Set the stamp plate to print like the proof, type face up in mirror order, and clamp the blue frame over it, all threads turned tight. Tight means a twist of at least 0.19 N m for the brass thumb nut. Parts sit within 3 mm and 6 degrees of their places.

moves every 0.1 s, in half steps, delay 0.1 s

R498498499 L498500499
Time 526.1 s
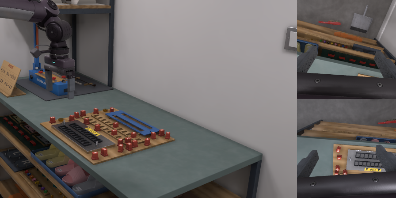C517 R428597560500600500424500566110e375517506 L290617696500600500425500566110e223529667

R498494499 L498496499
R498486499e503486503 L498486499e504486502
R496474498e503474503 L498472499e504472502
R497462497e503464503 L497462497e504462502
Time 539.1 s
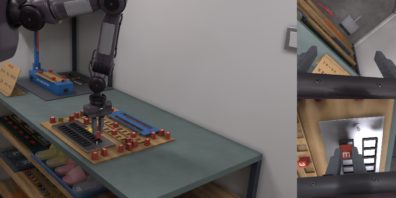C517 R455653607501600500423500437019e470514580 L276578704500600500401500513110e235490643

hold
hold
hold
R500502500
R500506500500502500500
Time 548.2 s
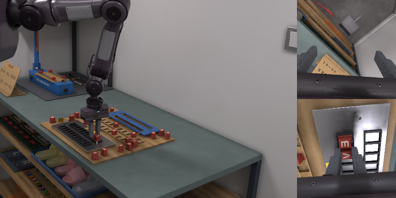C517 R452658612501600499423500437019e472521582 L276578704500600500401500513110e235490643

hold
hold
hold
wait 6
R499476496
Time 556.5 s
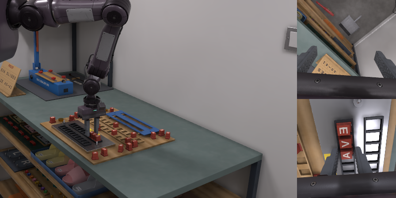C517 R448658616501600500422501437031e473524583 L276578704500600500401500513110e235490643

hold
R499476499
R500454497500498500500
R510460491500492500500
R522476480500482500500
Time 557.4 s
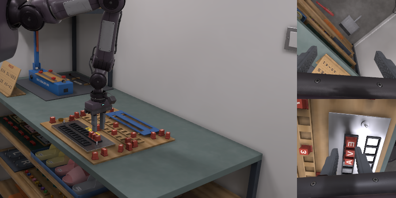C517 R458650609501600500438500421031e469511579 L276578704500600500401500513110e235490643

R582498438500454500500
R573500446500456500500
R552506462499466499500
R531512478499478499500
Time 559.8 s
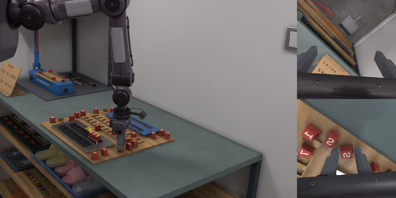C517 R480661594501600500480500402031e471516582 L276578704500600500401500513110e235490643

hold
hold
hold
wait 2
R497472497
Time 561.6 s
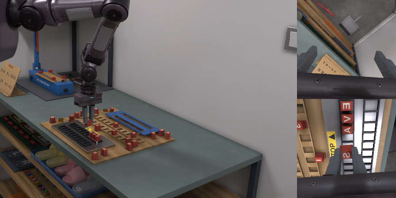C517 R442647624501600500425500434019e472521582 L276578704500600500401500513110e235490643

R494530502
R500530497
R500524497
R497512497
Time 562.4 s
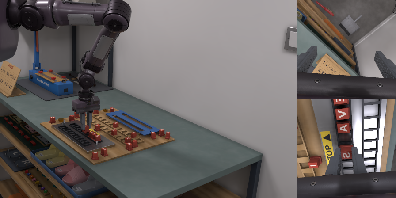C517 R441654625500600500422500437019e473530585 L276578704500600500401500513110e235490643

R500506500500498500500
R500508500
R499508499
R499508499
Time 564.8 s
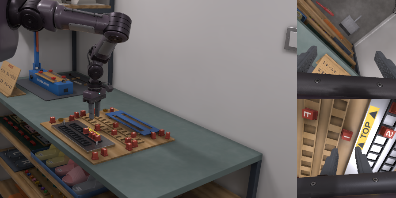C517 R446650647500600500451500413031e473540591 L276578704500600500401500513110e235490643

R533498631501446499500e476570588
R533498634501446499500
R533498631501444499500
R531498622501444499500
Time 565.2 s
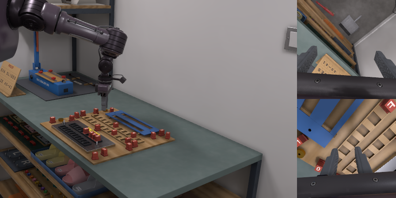C517 R455650681499600500496500400031e468556609 L276578704500600500401500513110e235490643

R529500608500448497500
R522504576502460496500
R514510543503474497500
R509518516501486499500
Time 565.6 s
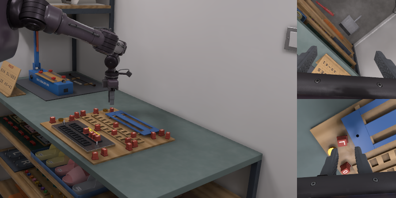C517 R460651702500600500531500405031e458560630 L276578704500600500401500513110e235490642

R504522502
hold
R499504496
hold
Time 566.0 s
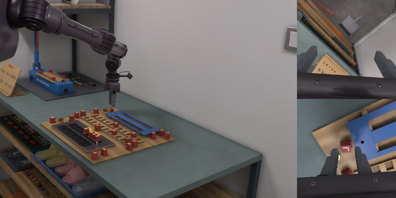C517 R461654704500600500534500406031e456561634 L276578704500600500401500513110e235490642

hold
R497512500
R497524500
R499524499
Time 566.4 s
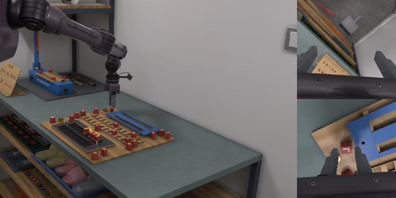C517 R461656704500600500534500406031e455562634 L276578704500600500401500513110e235490642

R499516499
R499508499501500499500
hold
hold
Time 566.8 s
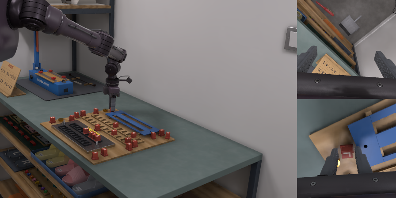C517 R461660704501600500534500406031e454563635 L276578704500600500401500513110e235490642

hold
R497498497500500500469
hold
hold
hold
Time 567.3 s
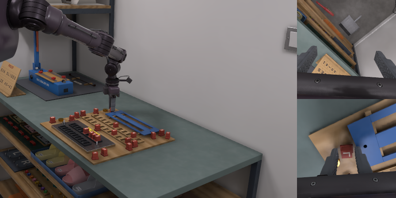C517 R461660704501600500534500406030e454563635 L276578704500600500401500513110e235490642

hold
hold
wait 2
R500470497
R499444496500502500500
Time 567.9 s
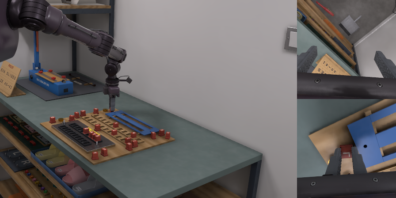C517 R461660704501600500534500406019e454563635 L276578704500600500401500513110e235490642

R493438483500510500500
R488446462500522500500
R480462432500536500500e542476445
R468480403499548501500e546474425
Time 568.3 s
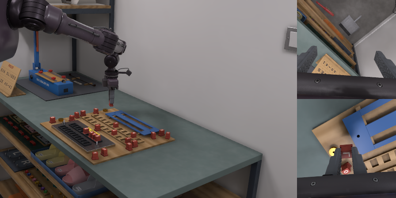C517 R460648700501600501526500403019e460560629 L276578704500600500401500513110e235490642

R461494380499554501500
R457498373500556503500
R457498370500556503500
R457500370500556500500
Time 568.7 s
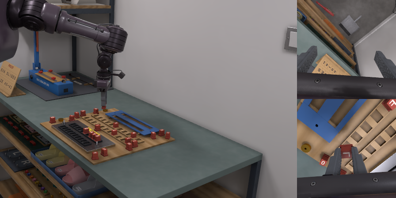C517 R452645676501600500487500401019e470553608 L276578704500600500401500513110e235490642

R457500370500554500500
R456500371500554503500
R459500381500556503500
R465500394499552501500
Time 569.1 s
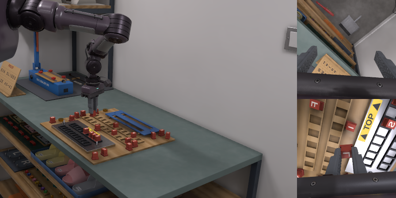C517 R443645648501600500447501415019e474539591 L276578704500600500401500513110e235490643

R475506423500540500500
R485516452500528500500
R493524477499514501500
R498530494
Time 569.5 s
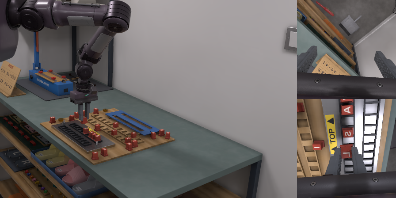C517 R437646631501600500425501434019e473530585 L276578704500600500401500513110e235490643

R499530499
R500524497
R500512497
hold
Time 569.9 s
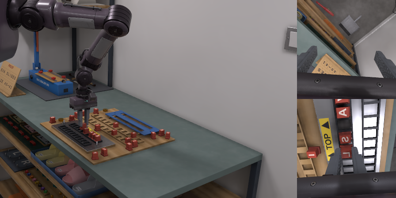C517 R437653630500600499422500437019e474534587 L276578704500600500401500513110e235490643

hold
hold
R499502499501500499500
R499504499
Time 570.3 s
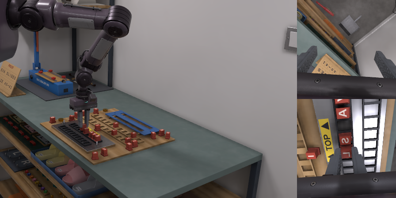C517 R437654630500600499422500437019e474534587 L276578704500600500401500513110e235490643

R499506499
R499508499
R500510497
R499510499
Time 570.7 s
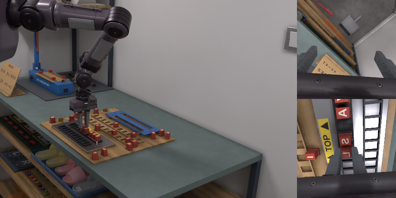C517 R437655630501600500422500437019e474536587 L276578704500600500401500513110e235490643

R499504499
hold
hold
R499500499500500500512
hold
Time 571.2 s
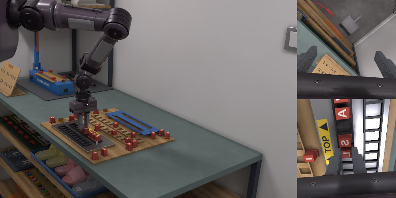C517 R437657630501600500422501437019e474536588 L276578704500600500401500513110e235490643

hold
hold
hold
hold
R500474497
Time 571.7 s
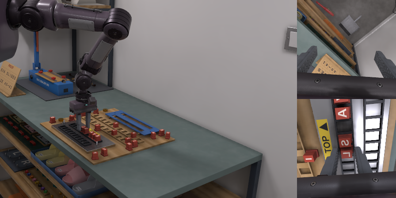C517 R437657630501600500422500437031e474537588 L276578704500600500401500513110e235490643

R501454499
R509464510
R524482524500502500500
R544492547
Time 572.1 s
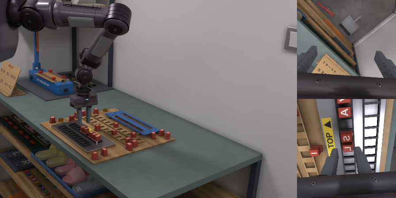C517 R438651631501600500422501437031e473532586 L276578704500600500401500513110e235490643

R559498560500504500500
R549506550
R532514533500502500500
R513518515
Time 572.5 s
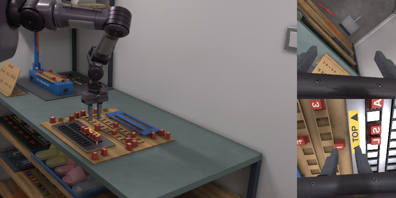C517 R449650642500600500421500439031e474536588 L276578704500600500401500513110e235490643

R501518501
R499512496
hold
R499500499
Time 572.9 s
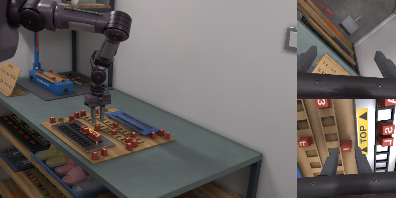C517 R451654644500600500421500439031e473539590 L276578704500600500401500513110e235490643

hold
R499500499
R499512499
R500526500
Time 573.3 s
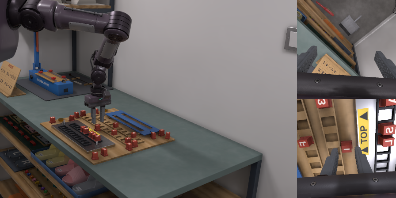C517 R451654644501600500421500439031e473539590 L276578704500600500401500513110e235490643

R501528499500498500500
R500522497
R499510499
R499502499
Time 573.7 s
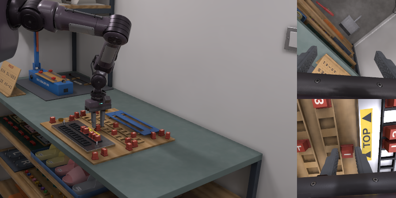C517 R451660644500600500421500439031e473543591 L276578704500600500401500513110e235490643

hold
hold
R499498499500500500469
hold
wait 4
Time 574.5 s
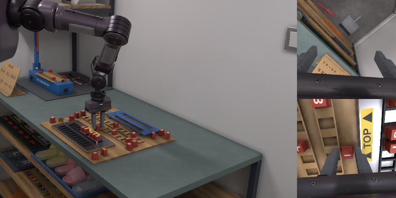C517 R451661644500600500421500439031e473543591 L276578704500600500401500513110e235490643

hold
hold
hold
hold
R499472499
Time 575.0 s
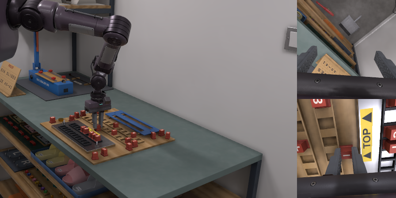C517 R451661644500600499421500439019e473543591 L276578704500600500401500513110e235490643

R497446497
R485438489
R465446478
R440462465500498500500
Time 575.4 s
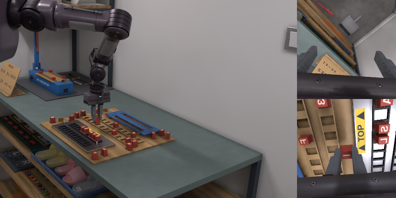C517 R449650643501600500421500439019e474537589 L276578704500600500401500513110e235490643

R425480454
R436498461500498500500
R456514475
R478524487
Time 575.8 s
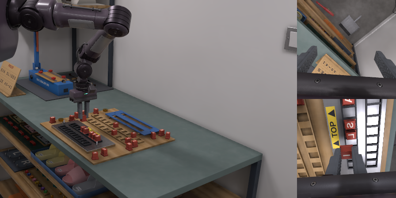C517 R435647635501600500422501437019e474534587 L276578704500600500401500513110e235490643

R495530494
R500530497
R500524497
R499512499
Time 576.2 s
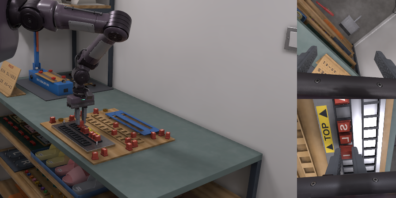C517 R433654634501600500422500437019e473539589 L276578704500600500401500513110e235490643

hold
hold
hold
R501502499
R500506500
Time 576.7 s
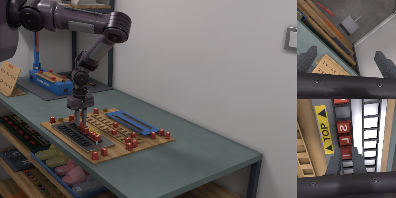C517 R433655634501600500422500437019e473540589 L276578704500600500401500513110e235490643

R499508499
R499508499
R497510497
R499510499
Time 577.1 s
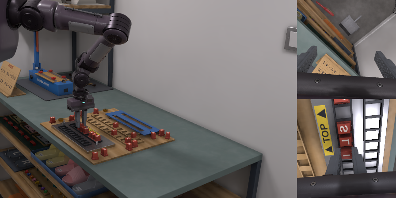C517 R433656634501600500422500437019e473541590 L276578704500600500401500513110e235490643

R499506499
hold
hold
R499500499500500500512
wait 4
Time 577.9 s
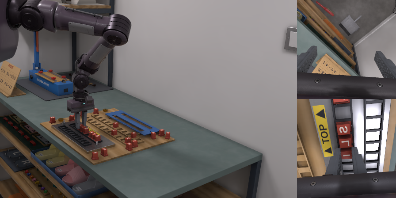C517 R433658634501600500422500437019e473542590 L276578704500600500401500513110e235490643

hold
hold
hold
R500476497
R499454499
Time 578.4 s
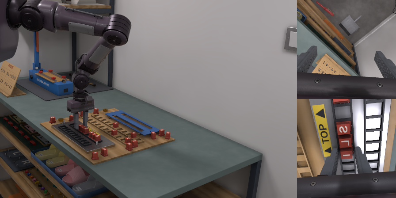C517 R433658634501600500422500437031e473542590 L276578704500600500401500513110e235490643

R487458506500498500500
R471476518500496500500
R445490538500496500500
R421496556500494500500e483588566
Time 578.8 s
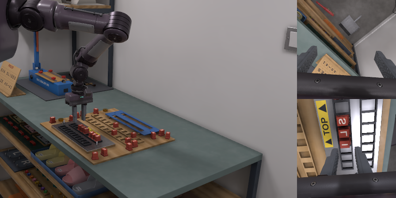C517 R430650636501600500423500436031e473541590 L276578704500600500401500513110e235490643

R404498566500492500500e468604587
R398498572500492500500e452598603
R401500566500494500500e445568613
R411500557500494500500e446534611
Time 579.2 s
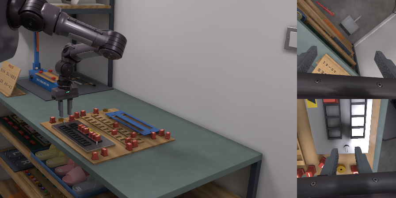C517 R411650651500600500426500432031e467561608 L276578704500600500401500513110e235490643

R437504540500494500500e458512585
R465512523e473502554
R484518509e485498529
R497520500e494498511
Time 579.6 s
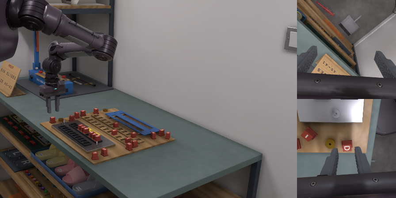C517 R396651661501600499429500430031e458565626 L275578704500600500401500513110e235490643

R503514497
hold
R500500497
hold
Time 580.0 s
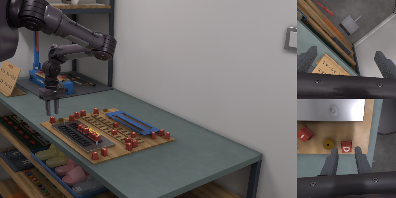C517 R396654661500600499429500430031e458565627 L276578704500600500401500513110e235490643

R499500499
R499512499
R500526497
R500528497
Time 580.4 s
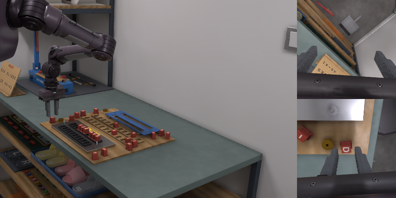C517 R395656661500600499429500430031e457566627 L275578704500600500401500513110e235490643

R501522499
hold
R500502497
hold
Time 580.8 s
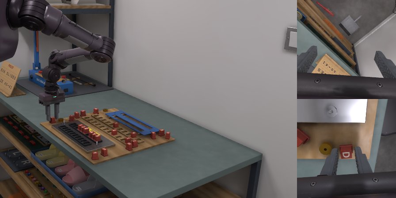C517 R395660661500600500429500430031e457568627 L276578704500600500401500513110e235490643

hold
R501500499501498499469
hold
R499498499500500500500
hold
